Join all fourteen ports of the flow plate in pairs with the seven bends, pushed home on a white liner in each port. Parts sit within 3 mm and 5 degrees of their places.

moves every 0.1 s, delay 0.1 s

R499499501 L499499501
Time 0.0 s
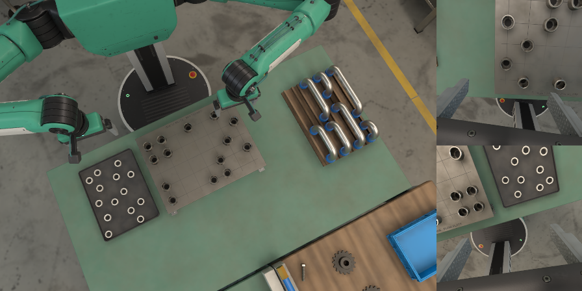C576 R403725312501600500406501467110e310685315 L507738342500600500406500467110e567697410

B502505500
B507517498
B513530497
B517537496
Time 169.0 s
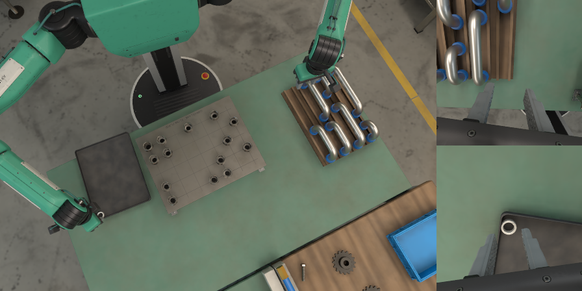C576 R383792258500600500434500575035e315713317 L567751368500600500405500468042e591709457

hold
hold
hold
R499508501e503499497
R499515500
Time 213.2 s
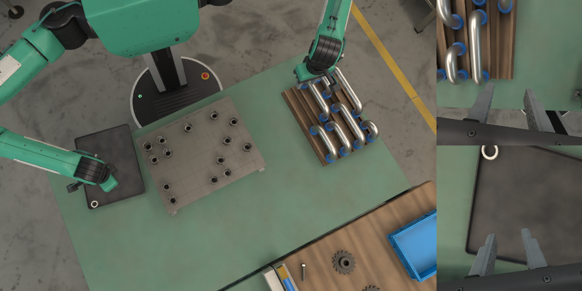C576 R395786287500600500433500575035e311709321 L567751368500600500405500468042e591709457

R466511467
R469510470e497501503
R476507477
R485503486
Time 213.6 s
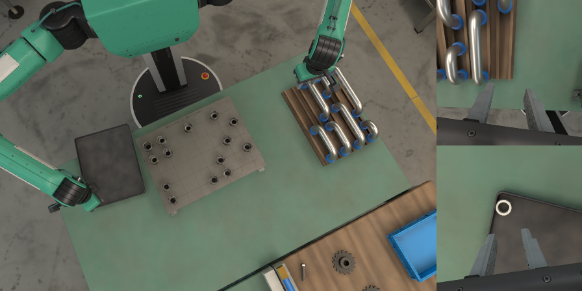C576 R380791272500600500433500575035e307711324 L567751368500600500405500468042e591709457

R493501494
hold
hold
hold
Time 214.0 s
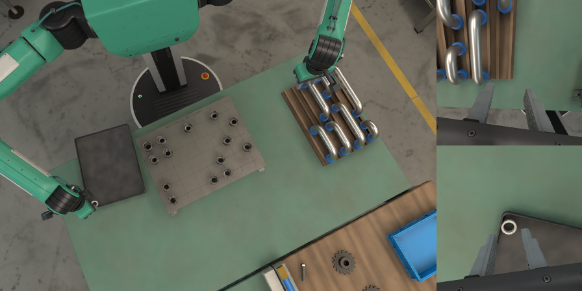C576 R376792268500600500433500575035e307711325 L567751368500600500405500468042e591709457

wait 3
R500499501
hold
hold
R500507501
R499515500
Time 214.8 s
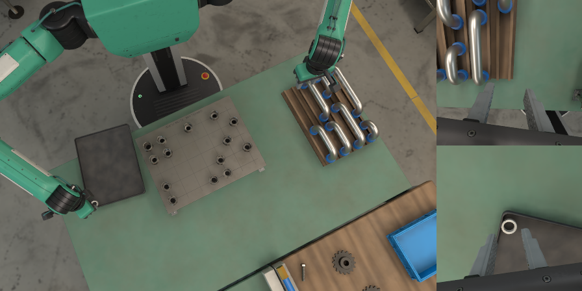C576 R377792268500600500433500575035e307711324 L567751368500600500405500468042e591709457

R499516500
R499511501
R499508501
R499507501
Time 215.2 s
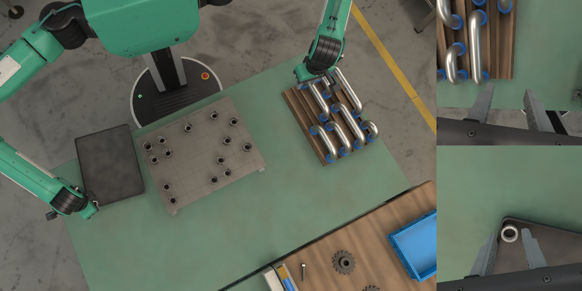C576 R377798268500600500433500575035e308713324 L567751368500600500405500468042e591709457

R500505501
R499505501500500500485
hold
hold
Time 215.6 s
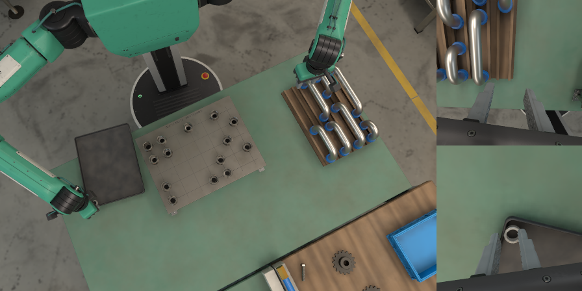C576 R377799268501600499433501575019e308714324 L567751368500600500405500468042e591709457

R498505502501500501500
R499504502
R500497503
R503488507
R513479515
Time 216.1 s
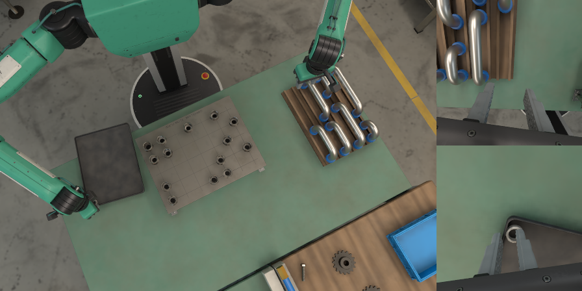C576 R377799268500600500433500575019e308714323 L567751368500600500405500468042e591709457

R524476526
R531479534e506491495
R536483537e509491492
R538484538e515493488
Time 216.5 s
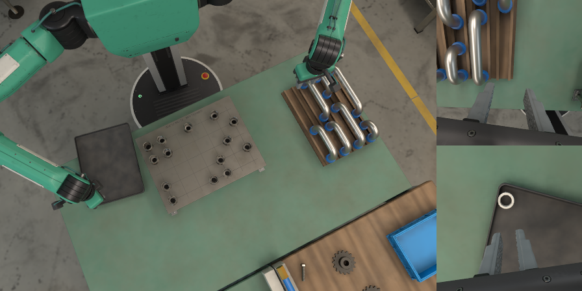C576 R386790278500600500433500575019e308711323 L567750368500600500405500468042e591709457

R537484538
R537483539
R537484539
R537484539
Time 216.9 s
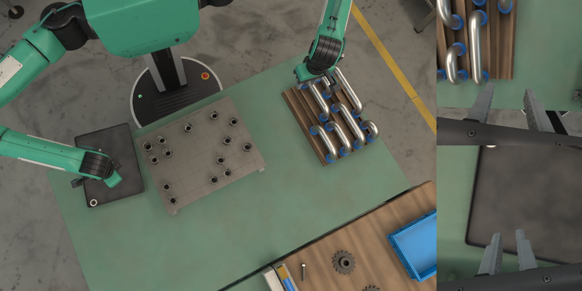C576 R403783295499600500434500575019e315708318 L567751368500600500405500468042e591710456

R537485538e531490481
R537489539
R535494537
R526500528
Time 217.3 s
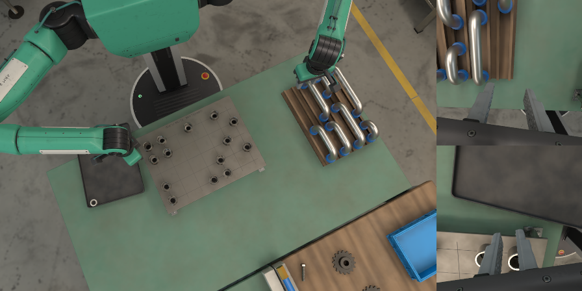C576 R419777312499600500434500575019e328704310 L567751368500600500405500468042e591709457

R516503517500500499500
R506503508
R501501503
hold
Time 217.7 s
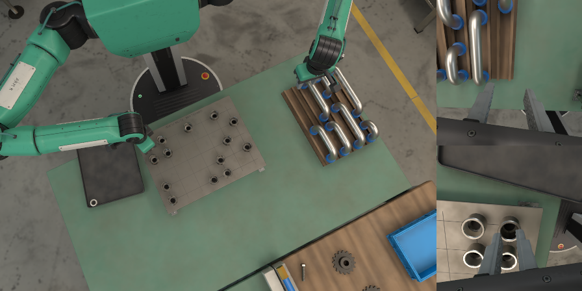C576 R428778320500600500434500575019e337705306 L567751368500600500405500468042e591709457

hold
hold
hold
R498500501
R497500500
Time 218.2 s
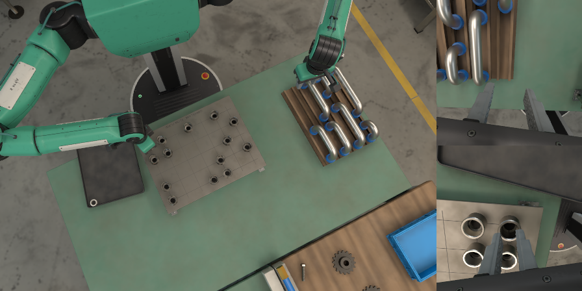C576 R428778320500600500434500575019e337705306 L567751368500600500405500468042e591709457

hold
hold
hold
R494499496500500500516
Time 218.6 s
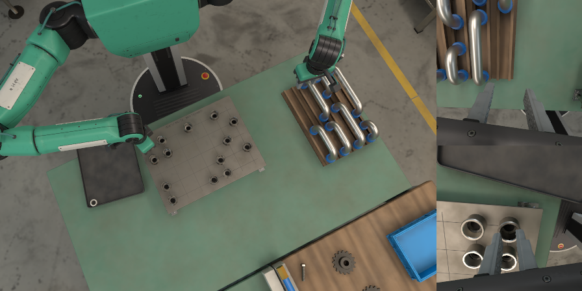C576 R427778320500600500434500575019e337705306 L567751368500600500405500468042e591709457

R487499489
R477500480
R468502472e470499515
R464506468 Le501500497
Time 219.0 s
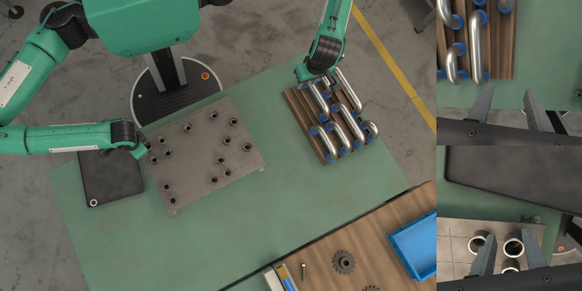C576 R420778313500600500434500575035e331705309 L567751368500600500405500468042e591709457

R463509466
R463511466
R463510466
R463511466e481502514
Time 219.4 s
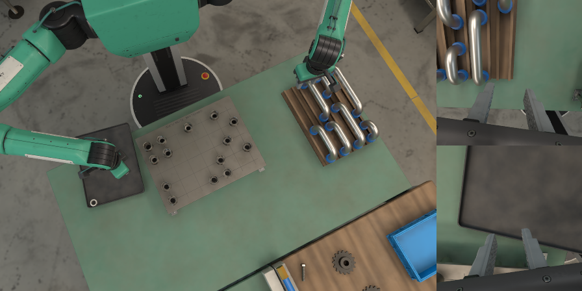C576 R405782298500600500434500575035e317707317 L567751368500600500405500468042e591709457

R463511466
R464511466
R463512467
R465510467
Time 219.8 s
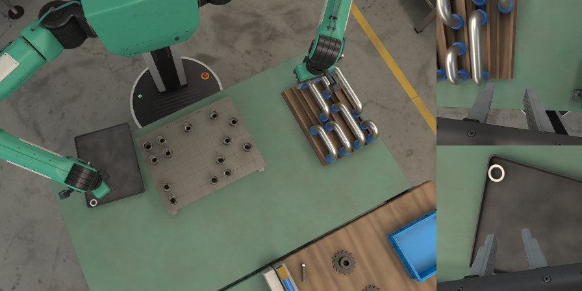C576 R389788282500600500433500575035e309709323 L567751368500600500405500468042e591709457

R468509470
R476507478
R484504486
R492501494
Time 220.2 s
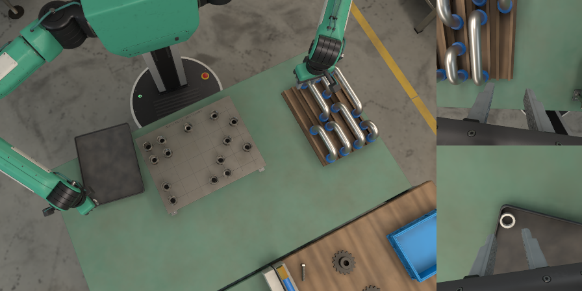C576 R377792271500600500434500575035e306711325 L567751368500600500405500468042e591709457

hold
R500499501
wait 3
R500499501
R501499501
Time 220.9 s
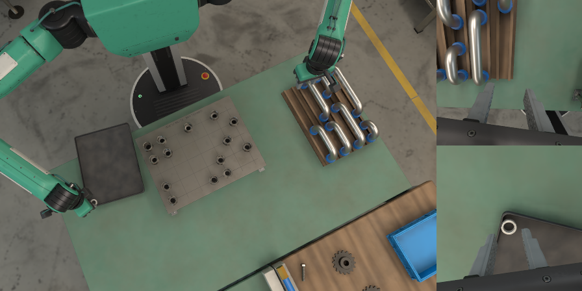C576 R375792269500600500434500575035e305711326 L567751368500600500405500468042e591709457

hold
hold
hold
R499507501
R499515500
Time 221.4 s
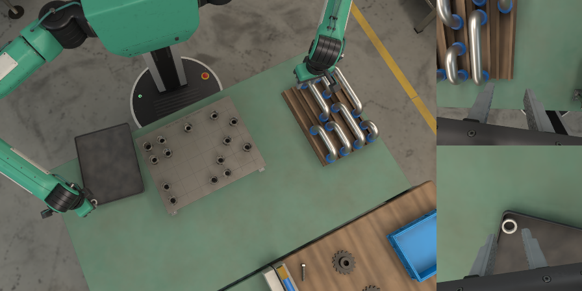C576 R376792269500600500434500575035e305711326 L567751368500600500405500468042e591709457

R499516500
R499512501
R499508501
R499506501
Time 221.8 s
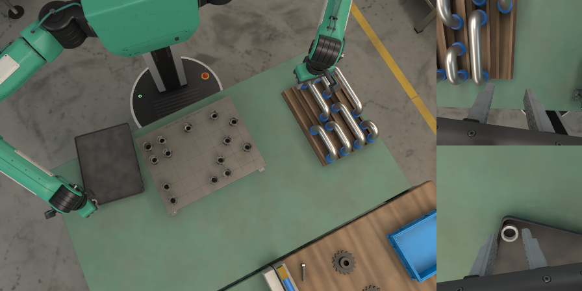C576 R376798269500600500434500575035e306714325 L567751368500600500405500468042e591709457

R499505501
Re504499496
R499505501501500501484
hold
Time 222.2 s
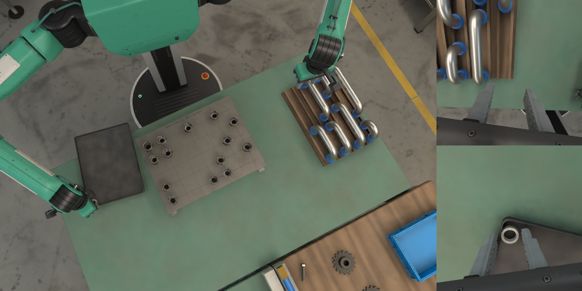C576 R376799269500600499434501575035e307713324 L567751368500600500405500468042e591709457

hold
hold
R499501503
R500493504
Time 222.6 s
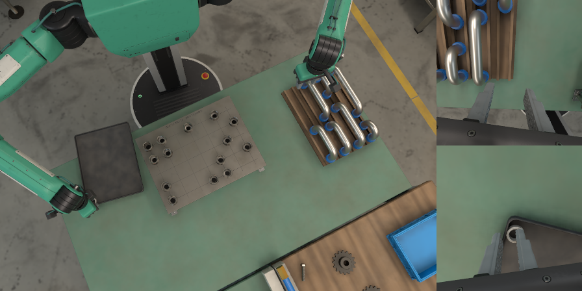C576 R376799269500600499434501575019e307713324 L567751368500600500405500468042e591709457

R508484510
R519477520
R528476529
R535480535
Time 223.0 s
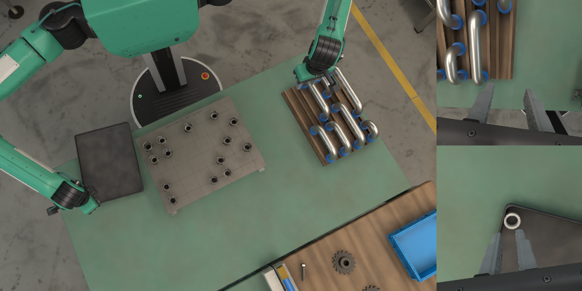C576 R380793273500600500434500575019e307712324 L567751368500600500405500468042e591709457

R538483537e513493489
R538485538e516493487
R538484538e519493485
R538484538e523493483
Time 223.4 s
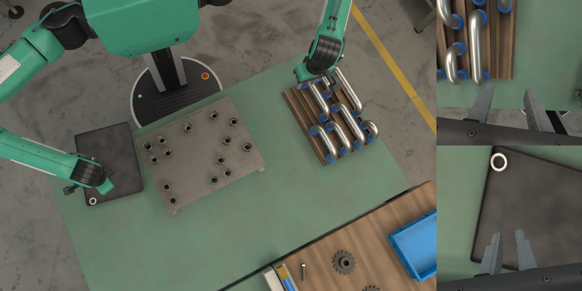C576 R396786289499600500434500575019e311709321 L567751368500600500405500468042e591710456

R538484538500500499500e524492483
R538484538
R537486538
R537492537
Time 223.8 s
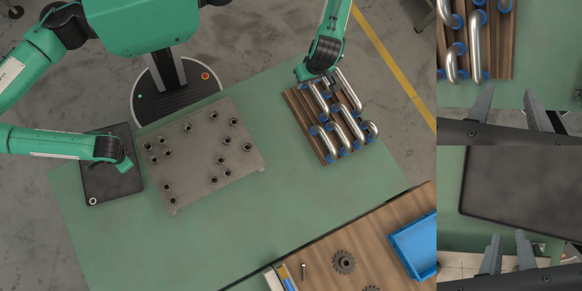C576 R413779306500600500434500575019e322705313 L567751368500600500405500468042e591710457

R531497532
R522502523
R511504513e516498493
R503502505e506497497
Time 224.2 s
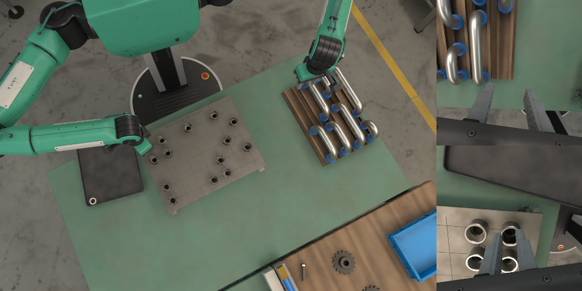C576 R426777319500600500434500575019e336705306 L567751368500600500405500468042e591710456

Re501500499 Le499501498
hold
hold
hold
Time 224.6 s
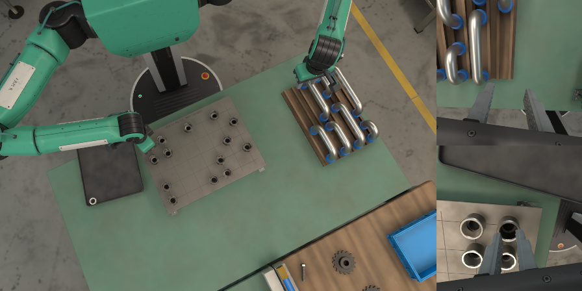C576 R427778321500600500434500575019e338704306 L567751368500600500405500468042e591710457

hold
hold
R498500500
R497500500
R498500501
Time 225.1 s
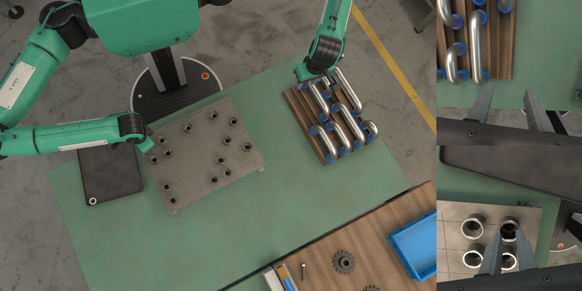C576 R427778320500600500434500575019e337704306 L567751368500600500405500468042e591710457

hold
hold
R494499496500500500516
R487499489
R476500480
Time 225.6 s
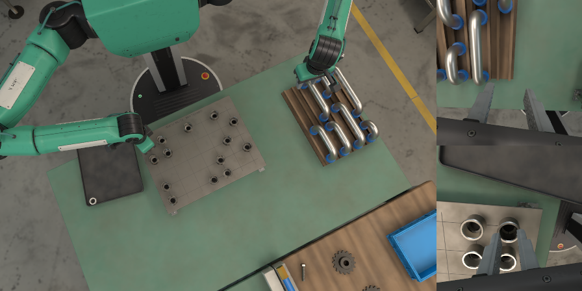C576 R426778320500600500434500575033e336704306 L567751368500600500405500468042e591710457

R467502473
R463505469
R463509467
R463511467e474503517
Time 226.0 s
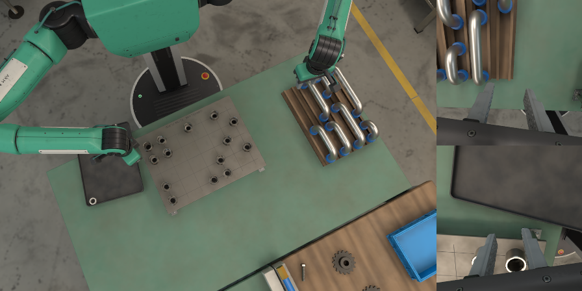C576 R414779308500600501434500575035e323706313 L567751368500600500405500468042e591710457

R462511467
R462511467
R463512467
R463511467
